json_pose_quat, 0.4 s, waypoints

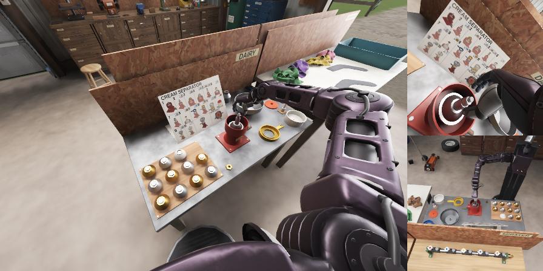R 581 -366 219, 0 0 -100, 96 27 0, 42, tips 12 12 105, 20 67 106, 6 66 105, -9 34 55, -18 33 50. Base. Head -18 50. Camera 124 -27 679, 61 -20 -77, -31 -95 0
{"arm": {"position": [0.581, -0.366, 0.219], "rotation": [0.002, -0.603, -0.798, 0.000], "gripper": 0.042, "thumb": [0.012, 0.012, 0.105], "index": [0.020, 0.067, 0.106], "middle": [0.006, 0.066, 0.105], "ring": [-0.009, 0.034, 0.055], "little": [-0.018, 0.033, 0.050]}, "base": [0.000, 0.000, 0.000], "head": [-0.313, 0.873]}

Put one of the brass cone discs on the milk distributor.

{"arm": {"position": [0.533, -0.240, 0.184], "rotation": [0.013, -0.457, -0.889, 0.019], "gripper": 0.081, "thumb": [0.012, -0.008, 0.104], "index": [0.020, 0.087, 0.105], "middle": [0.006, 0.086, 0.105], "little": [-0.017, 0.033, 0.049]}}
